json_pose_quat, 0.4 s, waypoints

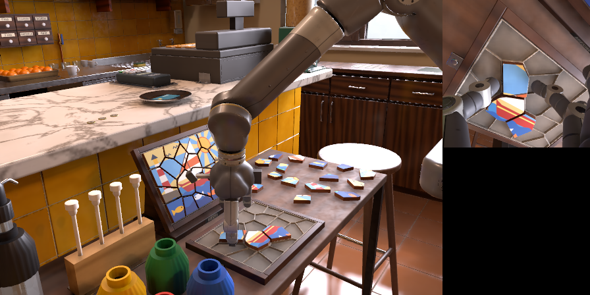R 483 430 46, 5 -7 -100, 57 -82 9, 48, tips 0 -38 176, 30 102 173, 0 33 178, -30 107 171. Base. Camera -15 1039 517, 62 -71 -33, -76 -65 -3
{"arm": {"position": [0.483, 0.430, 0.046], "rotation": [0.041, 0.953, 0.301, 0.015], "gripper": 0.048, "thumb": [0.000, -0.038, 0.176], "index": [0.030, 0.102, 0.173], "middle": [0.000, 0.033, 0.178], "ring": [-0.030, 0.107, 0.171]}, "base": [0.000, 0.000, 0.000]}

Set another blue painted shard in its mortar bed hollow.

{"arm": {"position": [0.483, 0.408, 0.063], "gripper": 0.050, "thumb": [0.000, -0.038, 0.177], "index": [0.030, 0.122, 0.160], "middle": [0.000, 0.035, 0.178], "ring": [-0.030, 0.122, 0.160]}}
